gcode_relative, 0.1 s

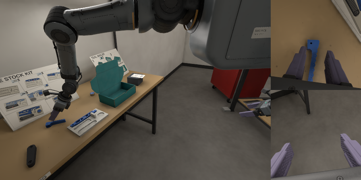R 210 -307 11, 65 35 -67, 57 -81 13, 94. L 159 832 58, -20 61 -77, 95 32 0, 38. Base. Camera -427 342 509, 89 2 -46, 0 -100 -4

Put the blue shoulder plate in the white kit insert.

T2 G91 G1 X-0.9 Y0.6 Z-9.3 A-0.1 B0.1 C0.1 S37.8
